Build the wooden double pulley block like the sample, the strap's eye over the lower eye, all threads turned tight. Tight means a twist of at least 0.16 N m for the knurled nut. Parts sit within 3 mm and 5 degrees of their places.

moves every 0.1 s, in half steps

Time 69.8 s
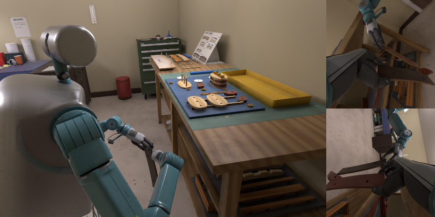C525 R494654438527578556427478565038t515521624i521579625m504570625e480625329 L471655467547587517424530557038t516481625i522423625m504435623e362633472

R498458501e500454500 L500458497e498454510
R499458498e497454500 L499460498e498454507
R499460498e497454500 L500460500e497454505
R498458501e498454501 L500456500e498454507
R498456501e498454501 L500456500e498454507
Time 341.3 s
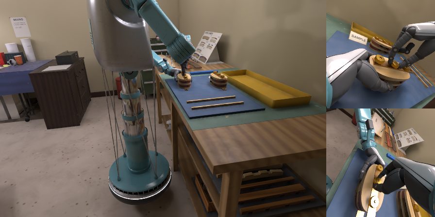C525 R528578555499600500532500595009t515531624i516565626m507545562e516529459 L528591559511531406401494487071t516497624i522410625m505412625e450537637

R497502500499614498500
R497500500500614497500 Lt503486500i500511500
R497500500500614497500
R498500501499610498500
R500500500497592500500 Lt503487500
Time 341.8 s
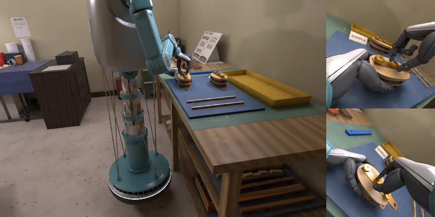C525 R528578555499600501597501523009t515530624i516564626m507545562e492546476 L528591559511531406401494487071t516497624i522410625m505412625e450537637

R500500500497570500500e469516571
R500500500497540497500
hold
hold
hold
Rt501505499i501494499
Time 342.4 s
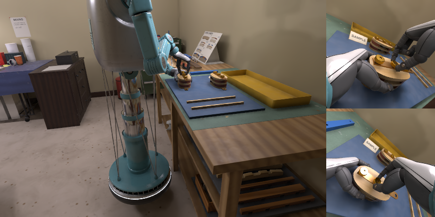C525 R528578555500600500600500499011t515529625i516565626m507545562e488549485 L528591559511531406401494487072t516497624i522410625m505412625e450537636

Rt499500500i500499500 Li500510500m498501500
Rt500499500i500501500
Rt500498500i500502500
Rt500498500i500502500
Rt500497500i500503500
Rt500497500i500503500m500500501 Lt504488501
Rm500499506
Rm500499508
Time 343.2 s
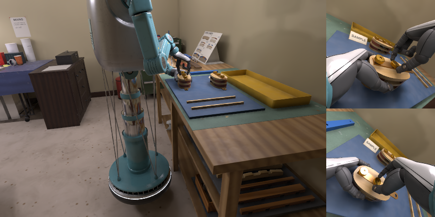C525 R528578555500600500600500499017t515525624i516569626m507544566e488549485 L528591559511531406401494487072t516497625i522410625m505412624e450537637

Rm500499508 Lt504483500i499512501m498503501
R500498500500486500500m499500506 Lt504479499i499515500m498504500
R498494501500462500500m500499503 Lt504477499i499516500m498505500
R499492498500434500500m500500502 Lt504476499i499518500m498505500
R499492498501408502500m500500502e564466411 Lt504477499i500517500
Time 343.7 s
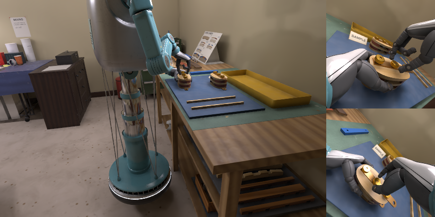C525 R528577555501600500594499534016t515524624i516569626m507543573e492547478 L527591559511531405401494487071t516496625i522410625m504412625e450537637

R499494498500394503500e583448406 Lt504478499
R500498497498388501500
R502500499501388502500
R502500499501388502500
R503498497501388502500
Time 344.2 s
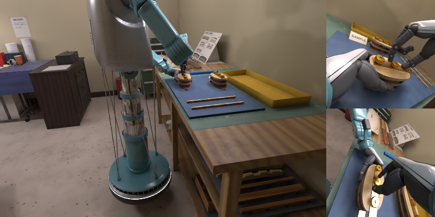C525 R527577554501600499520501598017t515524624i516569626m506543574e514530460 L527591559511531406401494487071t516497625i522410626m505413625e450537637

R506498498501390502500
R507500499500392503500
R504500502500392503500
R503498503500388503500
R503498503501386502500
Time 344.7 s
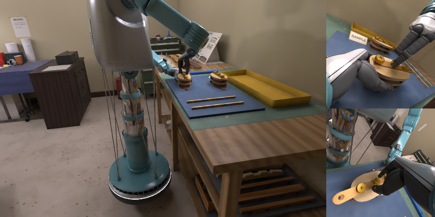C525 R528577554501600500428501569017t515524624i516570626m506543574e531518470 L527591559511531406401494487071t516497625i522410626m505413625e450537637

R501500504501386502500
R501500504500388500500
R500500503500388500500
R500500503499388498500
R500500503499388498500
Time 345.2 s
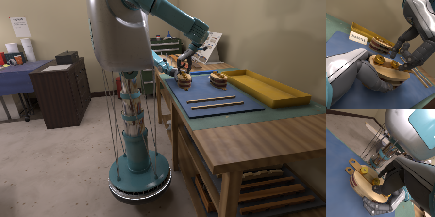C525 R528577555500600501401500484017t515524624i516570626m506543574e537514496 L528591559511531406401494487071t516497625i522410626m505413625e450537637

R500500503499386498500e503468590
R498502501499388498500e503462577
R500504500499388498500e502458567
R499508498500398500500e500464550
R499508498500418500500e500476531
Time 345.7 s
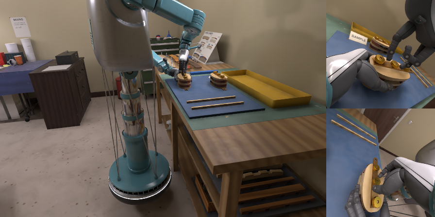C525 R528578555500600500468500405017t515524624i516570626m506543574e537505515 L527591559511531406401494487071t516497625i522410626m505412625e450537637

R499508498500444500500
R500504497500474500500
hold
R500500500500500500500
hold
Rt500505500i500493500
hold
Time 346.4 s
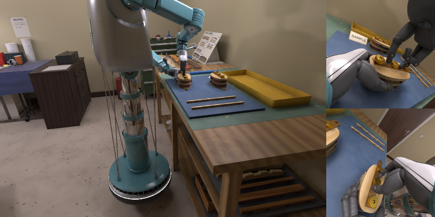C525 R528578555500600500486500401015t515525624i516568626m506543574e537504517 L527591559511531406401494487071t516497625i522410626m505413625e450538637

Rt500505500i500493500
Rt500501500i500497499
Rt500505499i500493498m500500499
Rt501509498i501490497m500500497
Rt501511497i502488497
Rm500500497
R501500502500512500500t501511497i502488496m500500497
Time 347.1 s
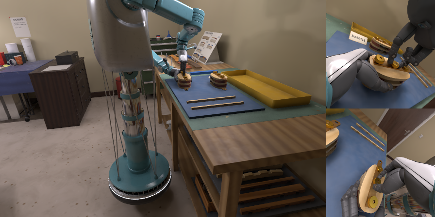C525 R528578555500600500486500401009t515529624i516563626m506543571e537504517 L527591559511531406401494487071t516497625i522410626m505413625e450538637

R501500502500534500500m500500497
R503500503500562500500m500500497
R503500503500590500500
R504500502500606500500m500500497
R503500500500612500500e510514438
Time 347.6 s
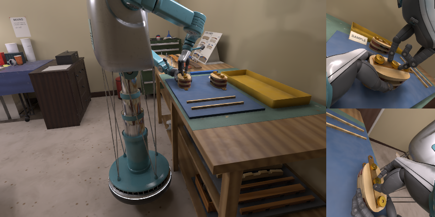C525 R528578555500600500430500428009t515530624i516564626m506544567e537508510 L528591559510531406401494487071t516497625i522410626m505413625e450537637

R503500500500612500500m500500497
R503500497500612500500 Lt504479499i499516500m498504500
R503500497502614499500m500501498e504514397
R503500497502614499500 Lt503479499
R502500496500612500500
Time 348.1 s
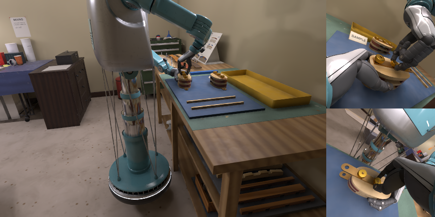C525 R528578555501600500403501523009t515529624i516564626m507544564e539511487 L528591559510531405401494487070t517496625i522409626m504413625e450537637

R500500497500612500500 Lt502480499
R500500497502612499500e478500400
R499500496503610500500e469508411
R496500495503608500500e442542423
R496500498501608502500e408580442
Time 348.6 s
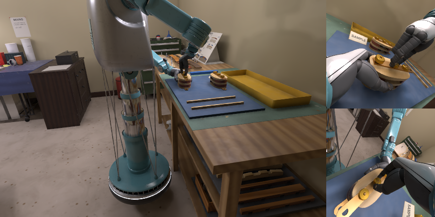C525 R528578555500600499468500595009t514530624i516564626m507545564e530516463 L528591559511531405401494487071t516497625i522410626m505413625e450537637

R496502498500612500500e396592465 Lt503481500i500515500m498503500
R497500497499614498500t504510498i501487497m500501499
R499500498500614497500
R499500498500614497500 Lt504478499i499516500m498504500
R499502498499614498500 Lt504476499i499517500m498505500
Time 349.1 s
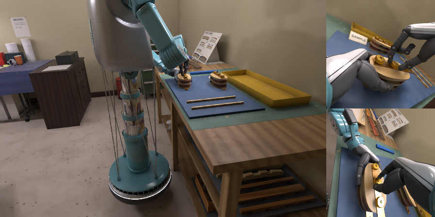C525 R528578555499600500564500577010t515530624i515564626m507545563e506538463 L528591559511531406401494487071t516497625i522410626m505413625e450538637

R498502501499614498500 Lt504475498i499517499
R498500501499608498500
R498500501499588498500e448528587 Lt504476499
R500500500499562498500 Lt504478499i500516500m498504500
R500500500499530498500 Lt504480499i500514500
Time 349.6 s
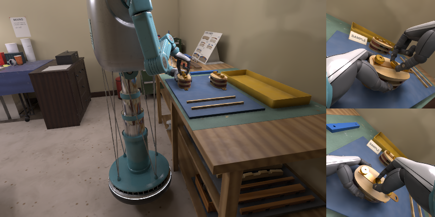C525 R528578555500600501600500503010t516529625i515564626m507545563e488548484 L527591559511531406401494487070t516496625i522410625m505413625e450538637

Lt504482500m498503500
Li499513500
Lt504483500
Rt500506498i501492498 Lt504480500i499515500
Rt500501500i500499500
Rt500499500i500501500
Rt500499500i500501500 Lt504478499i500516500m498504500
Rt500498500i500502500 Lt504477499i500517500
Rt500497500i500502500
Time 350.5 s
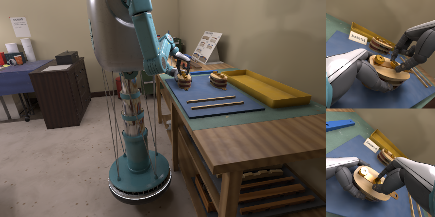C525 R528578555500600500600500499013t516528625i515566626m507545563e488549485 L527591559510531406401494487071t516497625i522410625m505413625e450538637

Rt500495500i500506499m500499503
Rt500498500i500504499m500499504 Lt504476499
Ri500502500m500498507 Lm498505499
Ri500499500m500499508
R500498500500492500500t499500500
